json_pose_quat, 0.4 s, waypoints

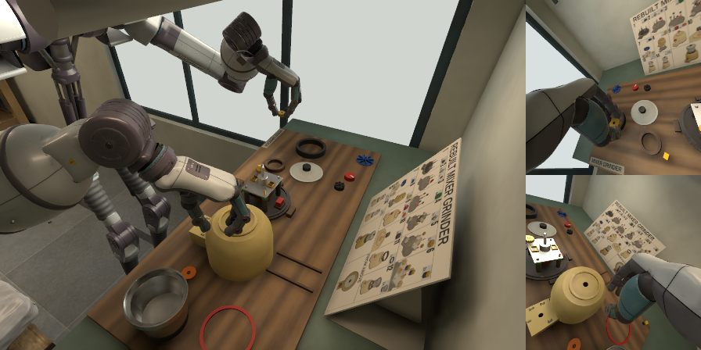R 745 -215 196, 0 0 -100, 86 51 1, 27, tips 22 34 153, 33 82 155, 9 82 155. L 643 261 212, -1 1 -100, -87 -50 1, 15, tips 22 -38 153, 34 -74 155, 9 -73 154. Base. Camera 1026 -508 629, -40 67 -62, 87 50 -2
{"right": {"position": [0.745, -0.215, 0.196], "rotation": [0.001, 0.496, 0.868, 0.002], "gripper": 0.027, "thumb": [0.022, 0.034, 0.153], "index": [0.033, 0.082, 0.155], "middle": [0.009, 0.082, 0.155]}, "left": {"position": [0.643, 0.261, 0.212], "rotation": [0.001, -0.866, 0.500, 0.008], "gripper": 0.015, "thumb": [0.022, -0.038, 0.153], "index": [0.034, -0.074, 0.155], "middle": [0.009, -0.073, 0.154]}, "base": [0.000, 0.000, 0.000]}

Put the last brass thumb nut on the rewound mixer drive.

{"right": {"position": [0.745, -0.216, 0.195], "rotation": [0.000, 0.496, 0.868, 0.003], "gripper": 0.028, "index": [0.033, 0.081, 0.154]}, "left": {"position": [0.696, 0.098, 0.210], "rotation": [-0.002, -0.802, 0.598, 0.004], "gripper": 0.000, "thumb": [0.023, -0.052, 0.149], "index": [0.033, -0.065, 0.152], "middle": [0.009, -0.067, 0.152]}}
